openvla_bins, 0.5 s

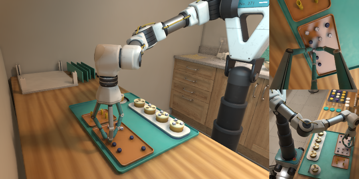R -92 173 640, -4 94 35, 97 12 -23, 15, tips 0 -15 199, 12 7 199, -12 7 200. Base. Camera 414, 4 -94 -35

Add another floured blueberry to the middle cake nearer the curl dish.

128 128 128 128 128 128 0 128 131 127 125 126 127 131 126 127 128 128 128
